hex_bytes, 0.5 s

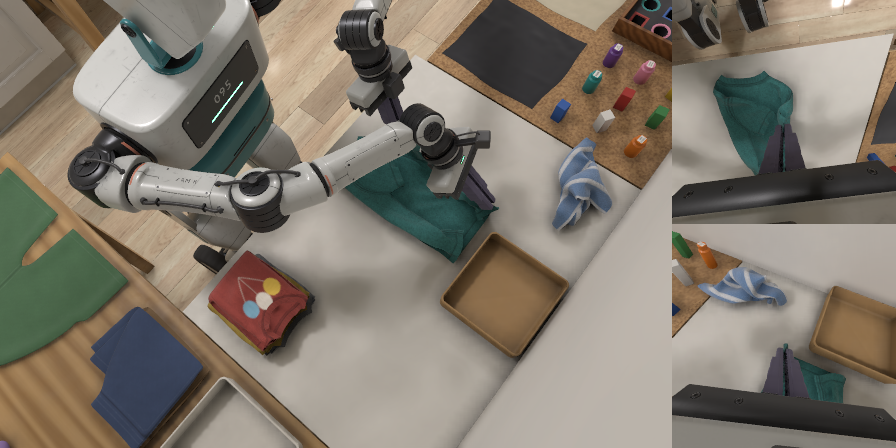R 203 1020 418, 53 82 -22, -40 0 -92, 4. L 31 970 566, 24 95 -19, 63 0 77, 5. Base. Camera 1065, -9 93 35, 100 10 0

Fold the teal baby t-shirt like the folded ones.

7BF8E480776479E8FBF3584F5418D881476C7F1F34800800800
